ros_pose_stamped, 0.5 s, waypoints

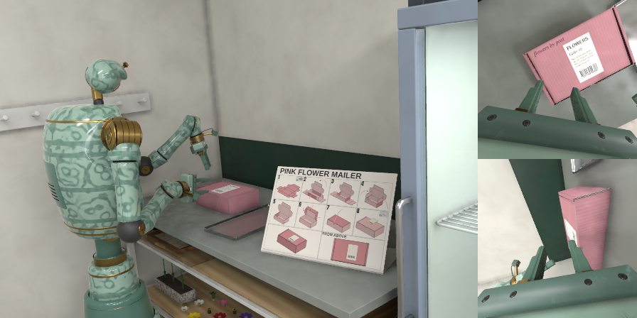R 429 -31 141, 95 30 -14, -14 -2 -99, 40. L 542 152 179, 21 -15 -97, -56 -83 1, 50. Base. Camera -435 -1782 635, 50 84 -20, 85 -52 -9
right_pose: {position: {x: 0.4294, y: -0.0312, z: 0.1410}, orientation: {x: -0.604, y: 0.453, z: -0.384, w: 0.532}}
right_gripper: {position: 0.0402}
left_pose: {position: {x: 0.5425, y: 0.1524, z: 0.1788}, orientation: {x: 0.948, y: -0.290, z: 0.125, w: 0.041}}
left_gripper: {position: 0.0499}
base: {forward: 0.0000, left: 0.0000, turn_left: 0.000}

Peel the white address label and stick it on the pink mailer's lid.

finished: true
